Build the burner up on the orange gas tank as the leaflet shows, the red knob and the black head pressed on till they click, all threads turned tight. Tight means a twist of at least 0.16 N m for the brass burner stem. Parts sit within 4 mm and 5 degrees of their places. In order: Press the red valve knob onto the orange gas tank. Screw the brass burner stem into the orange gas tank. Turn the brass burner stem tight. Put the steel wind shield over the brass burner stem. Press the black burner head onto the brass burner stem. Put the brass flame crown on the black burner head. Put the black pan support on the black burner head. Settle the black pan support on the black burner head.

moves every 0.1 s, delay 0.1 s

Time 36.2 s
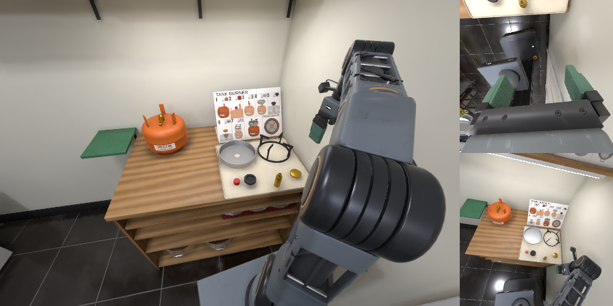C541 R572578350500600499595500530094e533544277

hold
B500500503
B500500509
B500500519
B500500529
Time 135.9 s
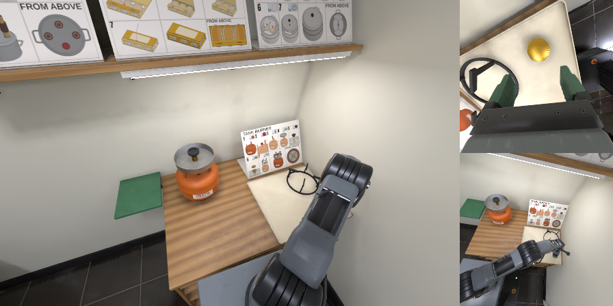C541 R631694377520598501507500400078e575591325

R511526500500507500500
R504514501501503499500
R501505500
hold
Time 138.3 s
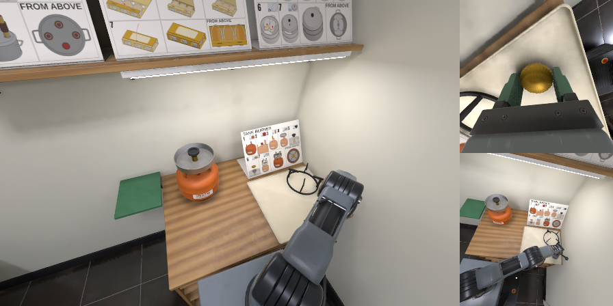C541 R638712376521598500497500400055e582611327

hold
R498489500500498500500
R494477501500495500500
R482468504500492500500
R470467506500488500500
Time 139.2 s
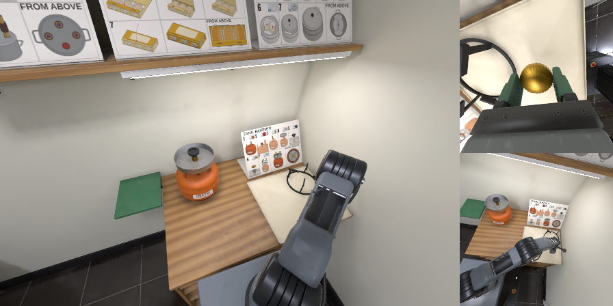C541 R619693380521598505523500403055e572589327

R451474508500485500500
R451476509499484500500
R451477509499484501500
R450477510500485501500
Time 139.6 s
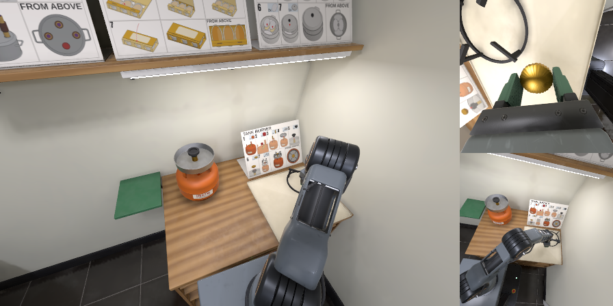C541 R598682384519598509545500411055e560576325

R450477509500485500500
R450478509500485500500
R449479510500484500500
R449479510500484501500
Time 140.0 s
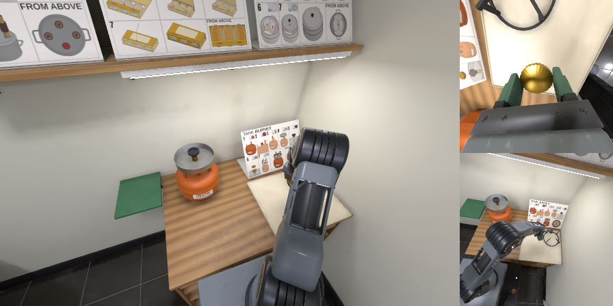C541 R577672388517598514564500423055e549567322

R450479510500485501500
R449479509500485500500
R448480509500485500500
R448481510499484500500
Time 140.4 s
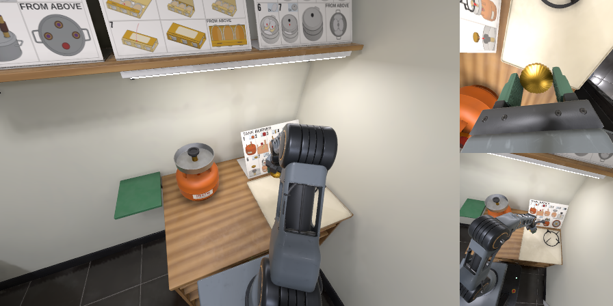C541 R555663392513598517580500439055e538562319

R449481510500484501500
R449481510500485501500
R449480509500485500500
R449481510500485500500
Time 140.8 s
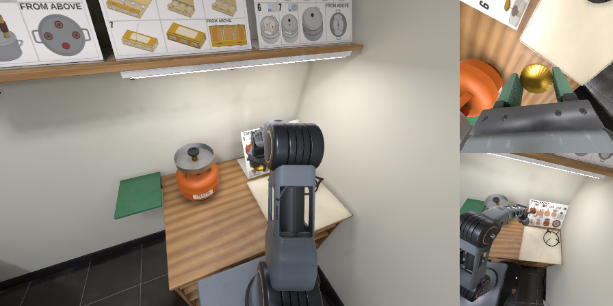C541 R533655397509598519591500459055e530559317

R449482510500485501500
R449482509500485501500
R449482509500485500500
R448482509500484500500
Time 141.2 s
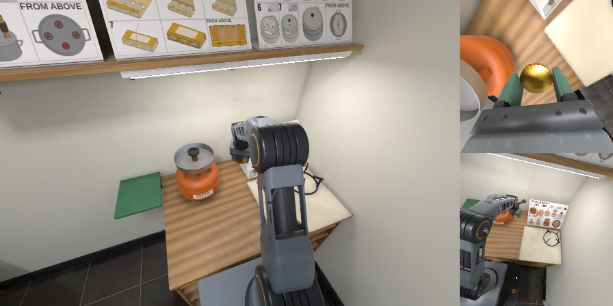C541 R511647401504598520598500481055e522559316

R448482510500484500500
R448483510500485501500
R448483509500485501500
R448484509500485500500
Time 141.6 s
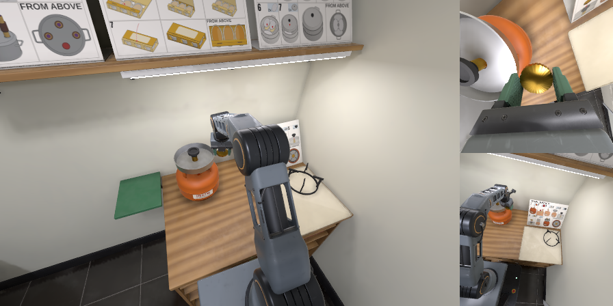C541 R489640405499598521600500504055e514562318

R449484509500485500500
R449485509500485500500
R452487509501486501500
R458490508501487501500
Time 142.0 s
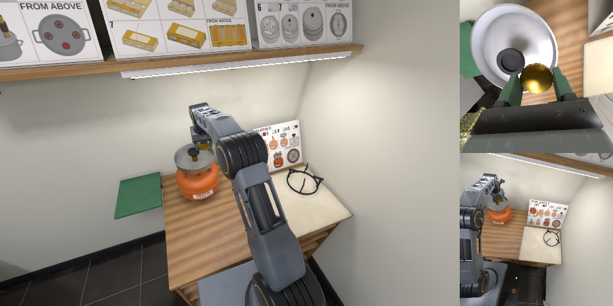C541 R467633410495598520597500526055e505570323

R471497505500491500500
R483504503500495500500
hold
R499501500
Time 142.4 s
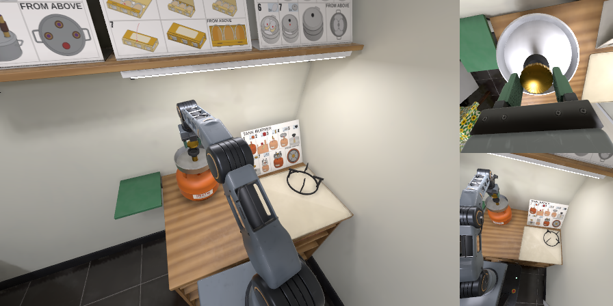C541 R456633412493598519593500537055e499578327

hold
hold
hold
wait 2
R500507501
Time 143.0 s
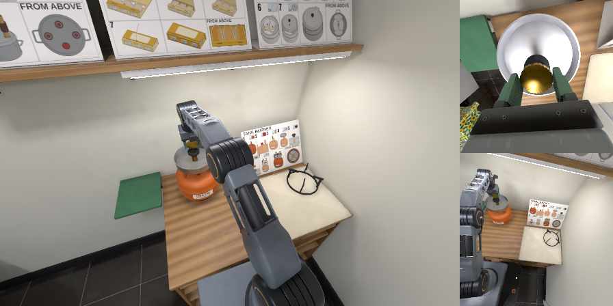C541 R456633412492598519593500537055e499578327

R499514501
R499518501
R499517500
R500514500
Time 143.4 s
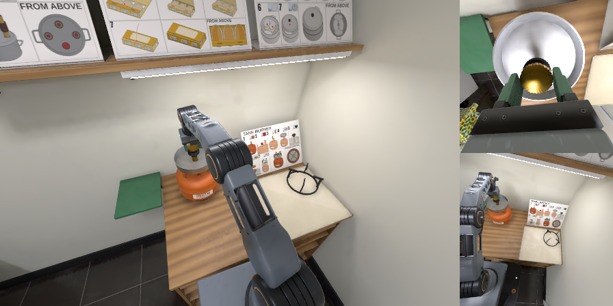C541 R455639412493598519593500537055e498579328

R500510500
R500505500
hold
hold
R500501500500500500515
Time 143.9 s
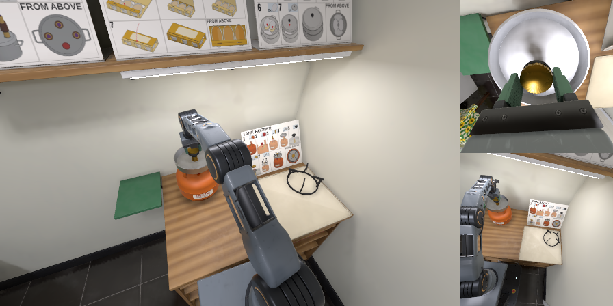C541 R455642412492598519593500537055e498580328

hold
hold
hold
hold
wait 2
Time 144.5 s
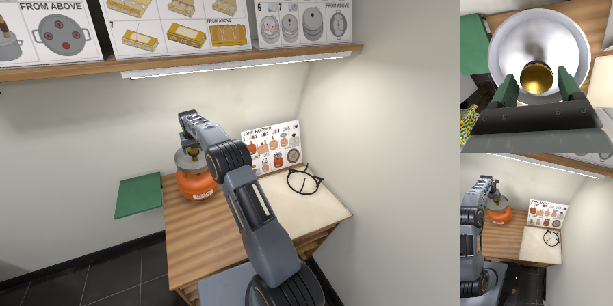C541 R455642412492598519593500537070e498580328

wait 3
R502490498
R506480496500501500497
R517479494499503500500
R529487494498505499500
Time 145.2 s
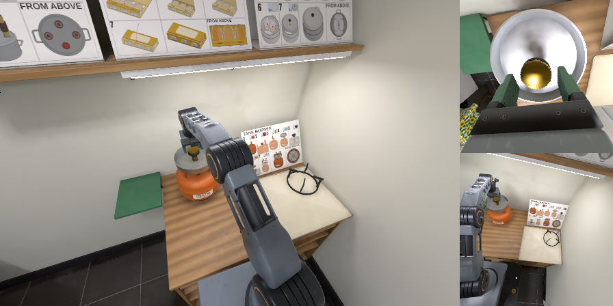C541 R456638411492598520593500536070e499578327

R542495495498507499500
R550501495498508499491
R553506496498508500500
R553510497498508499496
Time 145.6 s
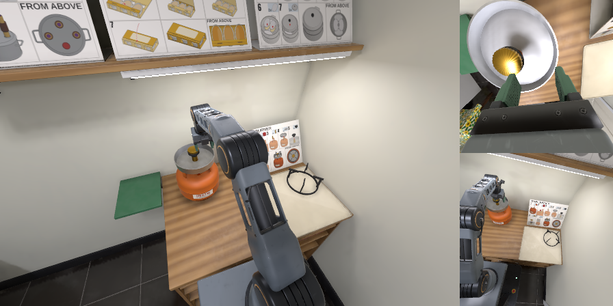C541 R473635409495598518596500527059e507569323

R553513497498508499500
R553514497498508499497
R552515497498508499500
R551515497498508500496
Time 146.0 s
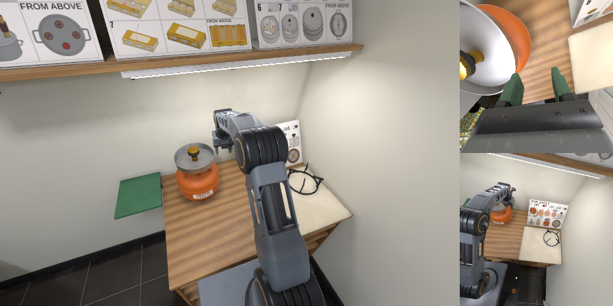C541 R496640407497599515599500516052e516564321

R551516497498508500500
R552517498498508499496
R551518498497508499500
R551518498497508500496
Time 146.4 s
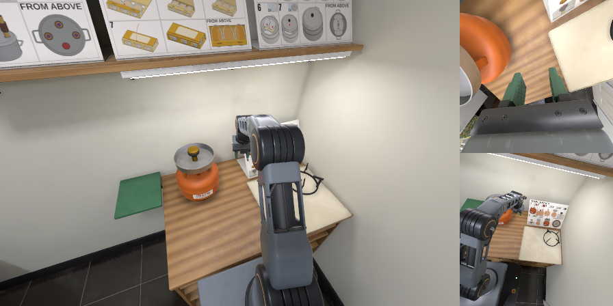C541 R518647405499599513600500504044e524564322

R551519498498508500500
R550519498498508500496
R550520497498508499500
R550519498498508499497
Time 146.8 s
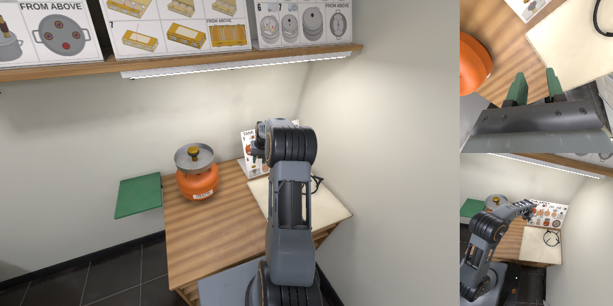C541 R540656404500600509600501492036e533566325

R550519498498508500500
R550520499498508500500
R550521499499508500500
R549521498499508500500
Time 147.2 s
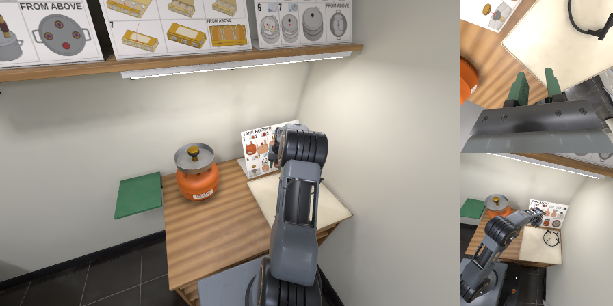C541 R561664403501600506598500480033e543572329

R549521498498508500500
R549522498498508500500
R548523498498508500500
R548523498498508500500
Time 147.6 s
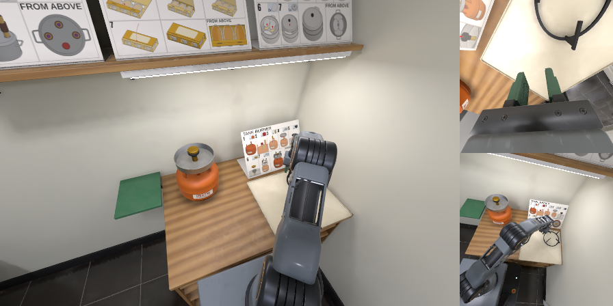C541 R583673402501600503595500468033e554582332

R543522499499507500500
R536520499499506500500
R523518499499504500500
R511515500500502500500
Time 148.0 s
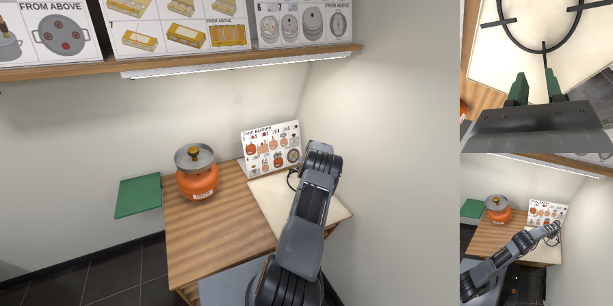C541 R601683401500600500591500458033e564595335

R503509501
hold
hold
hold
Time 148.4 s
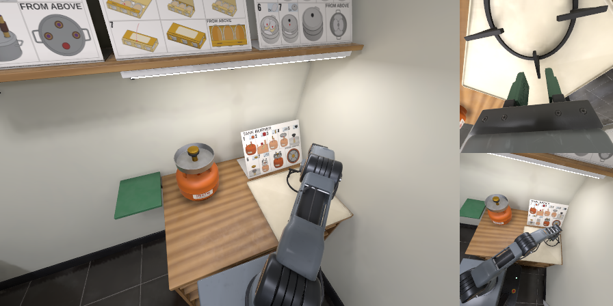C541 R604687401500600500590500457033e566599335

hold
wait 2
R501509498
R502519497
R502526498
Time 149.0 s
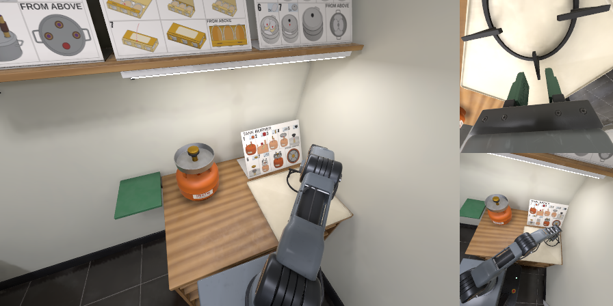C541 R604690401500600500590500457033e566600336

R501527499500501500500
R500524499
R500519500
R500511500
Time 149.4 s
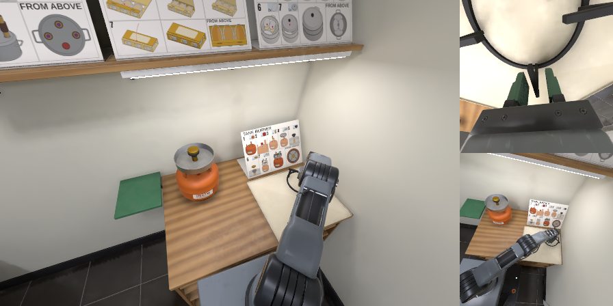C541 R605700400500600500590500456033e567607337

hold
hold
R500500500500500500468
hold
hold
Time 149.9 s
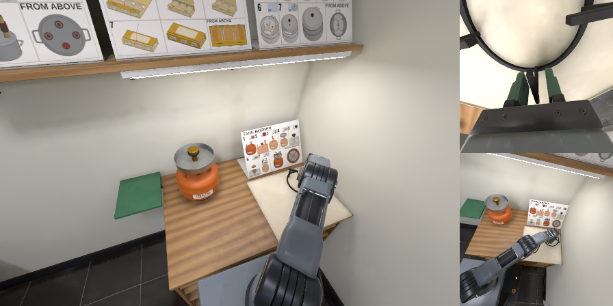C541 R605702400500600500590500456033e568609337

hold
hold
hold
hold
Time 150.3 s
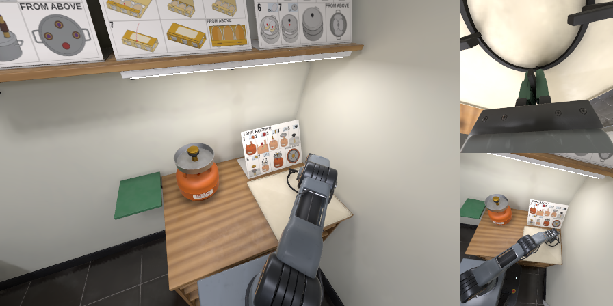C541 R605702400500600500590500456006e568609337

hold
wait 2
R500486500500498500500
R501471499500495500500
R501456500501492500500
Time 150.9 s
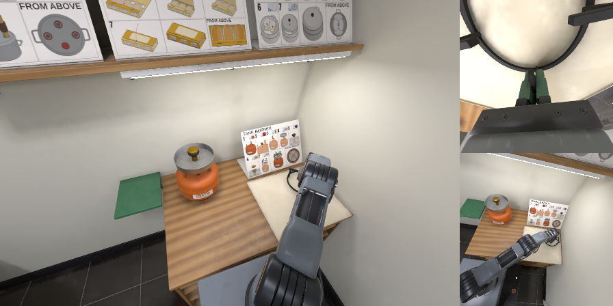C541 R604699400500600499591500458006e567608337

R498447498501489500500
R494444499501488499500
R489444498501487499500
R483446498501487500500
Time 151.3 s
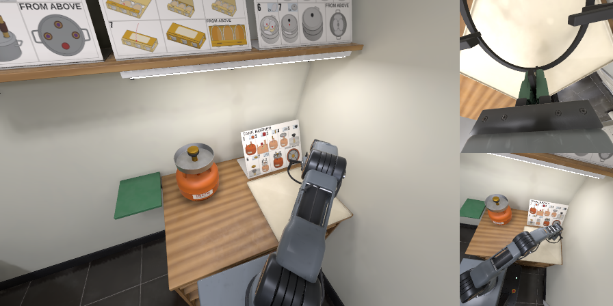C541 R603678399500600499596500474006e565594333

R479447499501487500500
R474450499501486500500
R469453499501486500500
R464455499501486500500
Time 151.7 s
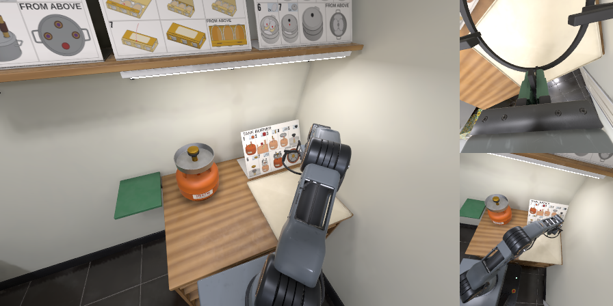C541 R593656398500600499600500494006e559579328

R461459499501486500500
R458463500501486500500
R456466500501486500500
R453468500501486500500
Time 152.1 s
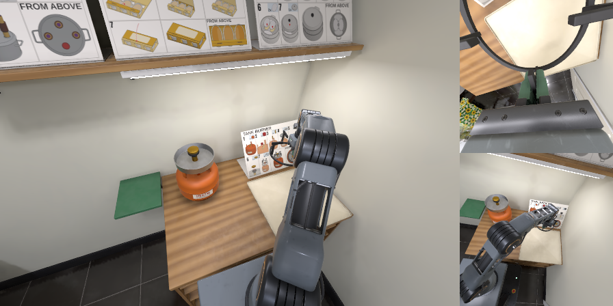C541 R576640398500600499599500515006e549568323

R451471500501486500500
R449474501501486500500
R448477502501486501500
R448480501501486501500
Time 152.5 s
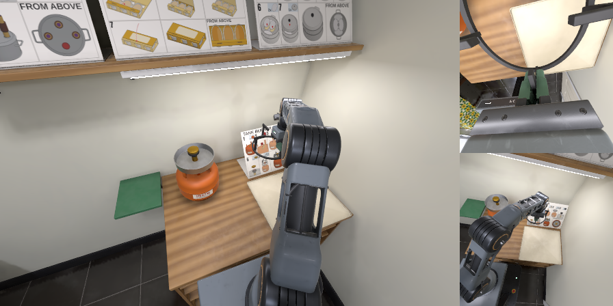C541 R555628399501600499593500536006e540561318

R447482501501486501500
R445484502501486501500
R446487502501486501500
R446490502501486501500
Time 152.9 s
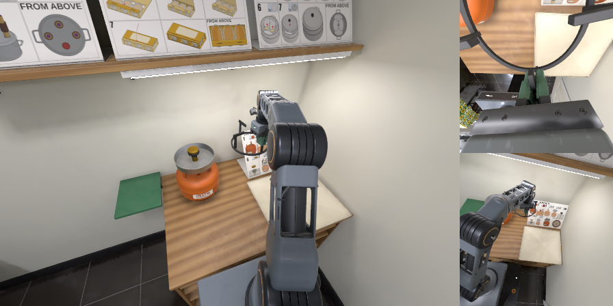C541 R533622399501600499584500555006e531559316

R445492503502486501500
R445495503501486501500
R446496503501486501500
R446499503501486501500
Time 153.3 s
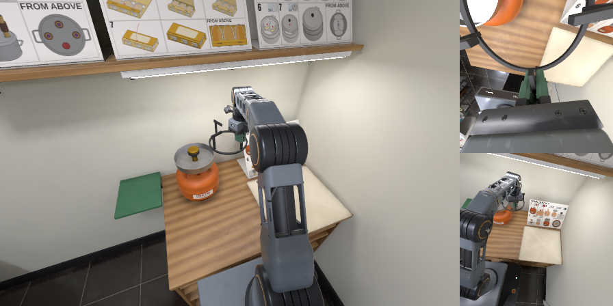C541 R509619401501600499570500571006e523560317

R445502503501487501500
R446507504501487501500
R449511504501487501500
R455518504501487501500
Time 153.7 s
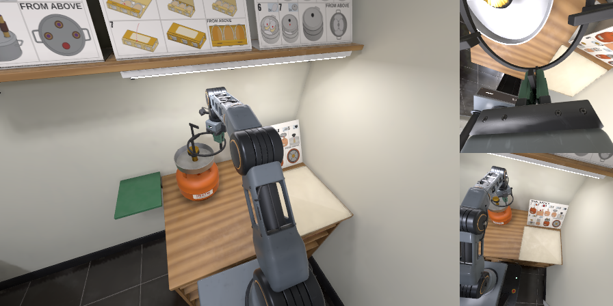C541 R486622402501600499554500584006e513566321

R464523504501489501500
R479524503500493501500
R493521501500496502500
R500512500501499502500
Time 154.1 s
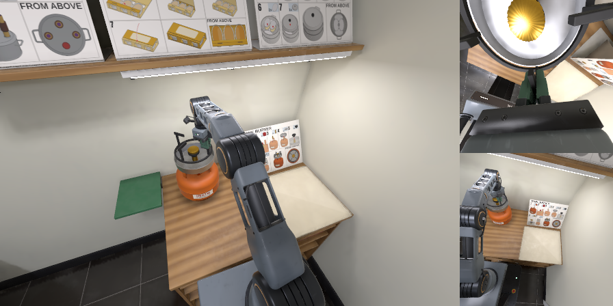C541 R473631404501600499542500591006e505573326

hold
hold
hold
hold
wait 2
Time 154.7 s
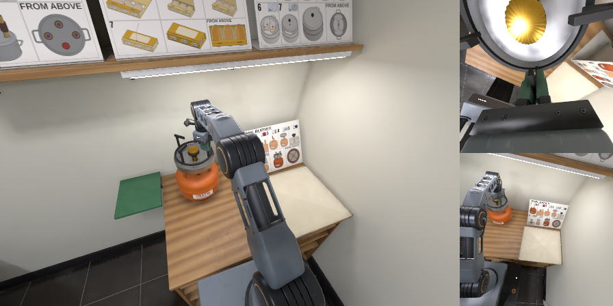C541 R473634404501600500541500591006e505573326

R501505500
R502511499
R502514499
R501513500501500502500
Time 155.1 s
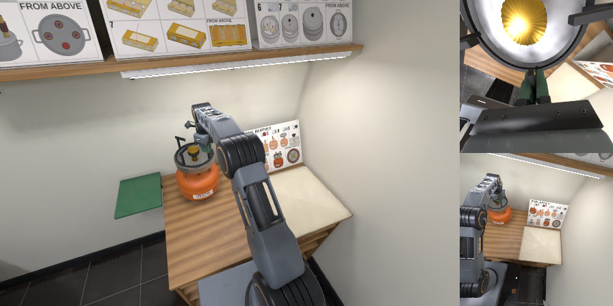C541 R473637403501600500542500591006e505574326

R500512500
R500512500
R500511500
R500509500
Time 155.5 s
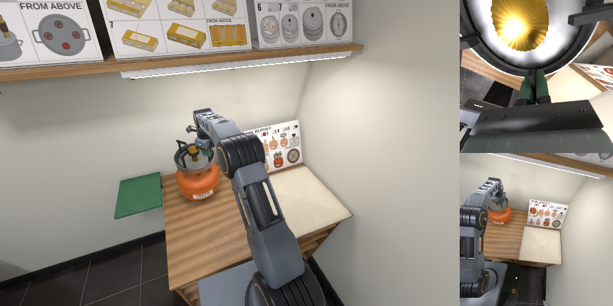C541 R474643404500600500542500591006e505574327

R500505500
hold
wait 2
R500499500500500500518
hold
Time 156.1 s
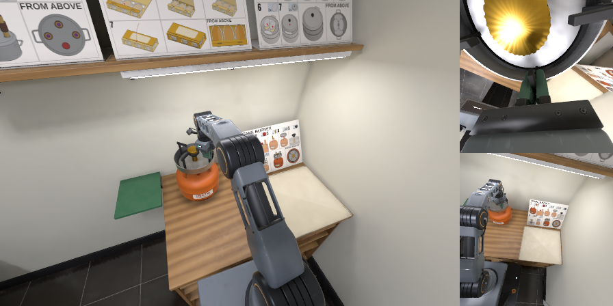C541 R474646403500600500541500591006e505575327

hold
hold
hold
hold
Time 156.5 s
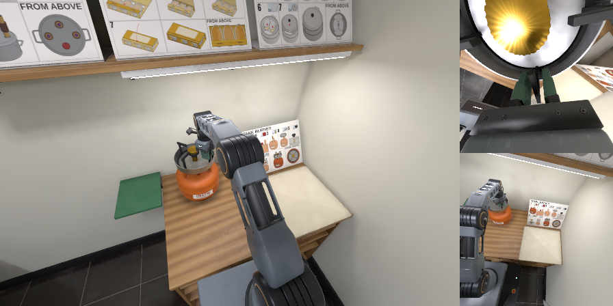C541 R474645404500600500541500591024e505575327

hold
hold
R500488500
R500476499500500500508
R501471497
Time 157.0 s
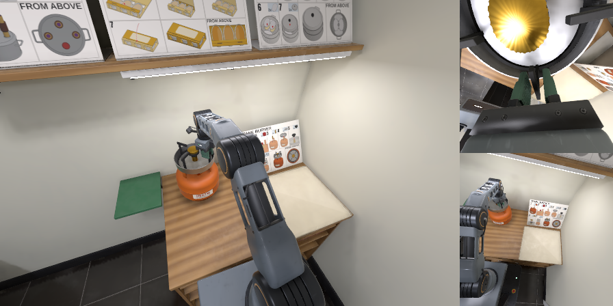C541 R474642404500600500542500591024e505575327

R503473494500500500533
R507473485
R511469474500500500540
R515466465500500500540
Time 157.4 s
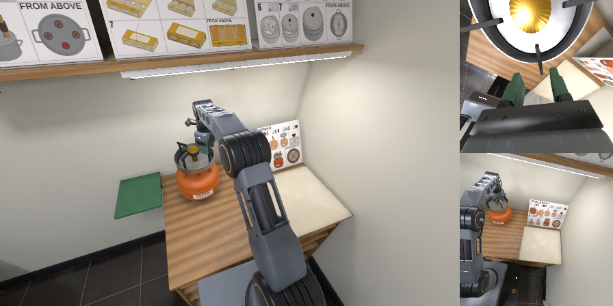C541 R476630399500600500542500591051e507569322

R516467462500500500539
R517470462
R516475464
R512485471
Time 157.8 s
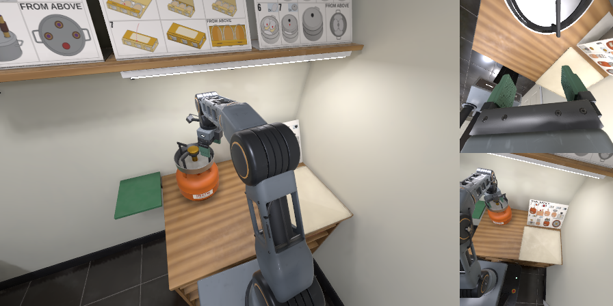C541 R482616383500600501542499591087e514555307

R508496481
R504501491
hold
hold
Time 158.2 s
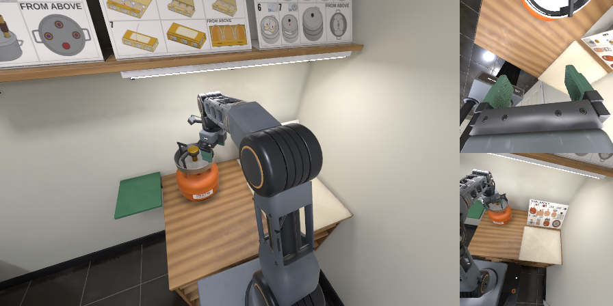C541 R485614376500600501542500591094e517550298

hold
R496504509499500500487
R492508519499500500462
R489514529
R486518535501500500460
